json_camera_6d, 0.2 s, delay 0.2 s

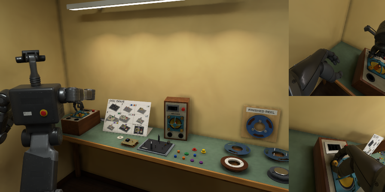R -628 139 2131, 2 96 27, 88 -15 45, 15, tips 14 31 124, 24 61 125, 6 62 125, -10 42 56, -22 42 51. L -874 126 1946, 66 59 47, 42 23 -88, 29, tips 15 -25 124, 24 -68 125, 6 -69 126, -10 -40 66, -21 -39 60. Base. Camera 836, -2 -96 -26
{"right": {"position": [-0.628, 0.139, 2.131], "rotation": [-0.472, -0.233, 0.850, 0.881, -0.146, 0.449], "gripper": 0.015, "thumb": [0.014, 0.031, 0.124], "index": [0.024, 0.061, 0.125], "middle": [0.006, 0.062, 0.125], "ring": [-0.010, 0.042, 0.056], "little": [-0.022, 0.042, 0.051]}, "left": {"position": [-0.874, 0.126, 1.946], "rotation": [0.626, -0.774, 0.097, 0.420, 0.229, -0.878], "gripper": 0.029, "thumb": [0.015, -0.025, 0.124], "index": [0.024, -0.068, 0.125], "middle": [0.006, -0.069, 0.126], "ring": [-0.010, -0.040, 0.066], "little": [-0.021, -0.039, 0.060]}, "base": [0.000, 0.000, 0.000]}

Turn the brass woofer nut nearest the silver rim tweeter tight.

{"right": {"position": [-0.629, 0.140, 2.131], "rotation": [-0.336, -0.242, 0.910, 0.941, -0.111, 0.318], "gripper": 0.000, "thumb": [0.017, 0.045, 0.120], "index": [0.023, 0.054, 0.123], "middle": [0.006, 0.054, 0.122], "ring": [-0.010, 0.043, 0.055], "little": [-0.022, 0.042, 0.051]}, "left": {"position": [-0.874, 0.127, 1.947], "rotation": [0.626, -0.773, 0.096, 0.419, 0.230, -0.878], "gripper": 0.029, "thumb": [0.015, -0.024, 0.124], "index": [0.024, -0.068, 0.125], "middle": [0.006, -0.069, 0.126], "ring": [-0.010, -0.040, 0.066], "little": [-0.021, -0.039, 0.060]}, "base": [0.000, 0.000, 0.000]}
